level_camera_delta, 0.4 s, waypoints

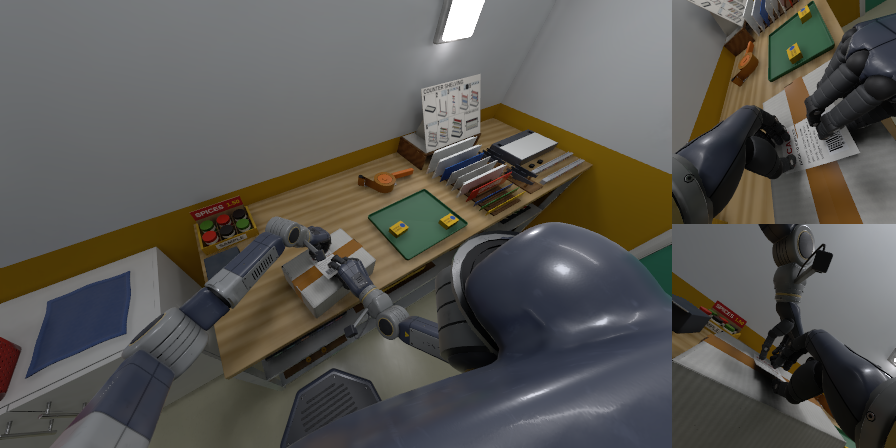R -3 649 345, -44 66 61, -40 -75 53, 20, tips 15 27 124, 24 62 125, 6 63 126, -10 41 65, -21 39 60. L -56 661 410, -4 100 -4, -65 -6 -76, 24, tips 15 -28 124, 20 -66 125, 4 -67 125, -13 -66 122, -28 -68 109. Base. Head -29 51. Camera 781, 0 77 63, 100 0 0

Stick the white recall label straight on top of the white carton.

R508498491500500500496t500503500i500500500m500500500r500500500l500500500 L498506499499500501504t500500500i500492502m500500501r500500500l500500500 B500500500
